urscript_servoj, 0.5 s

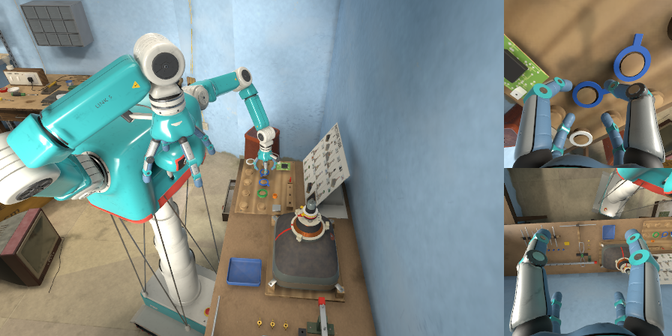R joints 133 68 -86 87 133 -113 -7, 365 -245 1418, 0 0 -100, 48 88 1, 126, tips 0 -73 123, 72 0 123, 0 72 123, -72 0 123. L joints 17 87 -71 100 -107 37 -39, 231 543 770, -2 0 -100, 44 -90 0, 64, tips 0 39 123, 38 0 123, 0 -38 123, -38 0 123. Torso joints 537. Base. Camera 706 -630 1806, -33 70 -63, 91 42 -1
servoj([2.3262, 1.1860, -1.4952, 1.5180, 2.3146, -1.9790, -0.1283]) # right
rq_move(0) # right
set_thumb([0.000, -0.073, 0.123]) # right
set_index([0.072, 0.000, 0.123]) # right
set_middle([0.000, 0.072, 0.123]) # right
set_ring([-0.072, 0.000, 0.123]) # right
servoj([0.2906, 1.5199, -1.2378, 1.7472, -1.8625, 0.6520, -0.6818]) # left
rq_move(126) # left
set_thumb([0.000, 0.039, 0.123]) # left
set_index([0.038, 0.000, 0.123]) # left
set_middle([0.000, -0.038, 0.123]) # left
set_ring([-0.038, 0.000, 0.123]) # left
set_torso([0.537])
set_base([0.000, 0.000, 0.0000])

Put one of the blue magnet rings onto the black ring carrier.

servoj([0.2779, 1.4549, -1.2467, 1.6736, -1.8822, 0.6323, -0.6909]) # left
rq_move(125) # left
set_thumb([0.000, 0.038, 0.123]) # left
set_index([0.039, 0.000, 0.123]) # left
set_middle([0.000, -0.039, 0.123]) # left
set_ring([-0.039, 0.000, 0.123]) # left
